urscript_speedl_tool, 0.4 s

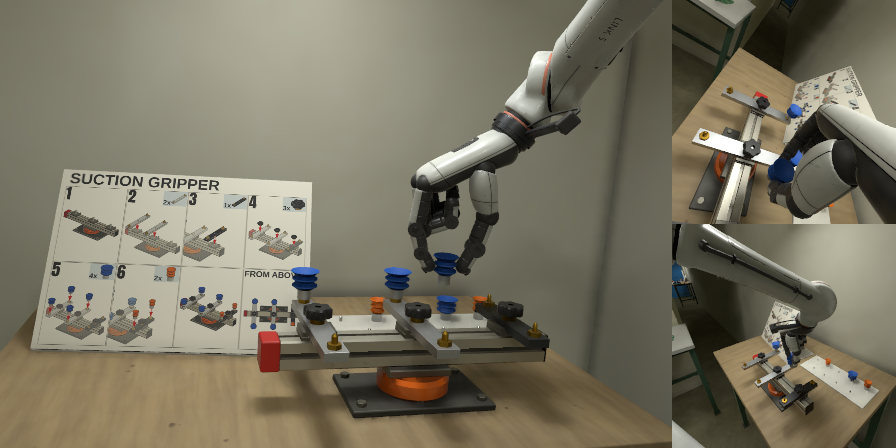R 169 179 836, 0 100 1, -100 0 4, 15, tips 21 41 176, 22 91 178, 9 64 89, -15 60 80, -31 59 73. Base. Camera 363, 1 16 99, 100 -6 0

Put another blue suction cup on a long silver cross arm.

speedl(in_tool([0.220, 0.042, -0.015, 0.00, 0.00, 0.00]), a=5)
rq_move(255)
set_thumb([0.000, 0.000, 0.000])
set_index([0.000, 0.000, 0.000])
set_middle([0.000, 0.000, 0.000])
set_ring([0.000, 0.000, 0.000])
set_little([0.000, 0.000, 0.000])
set_base([0.000, 0.000, 0.000])
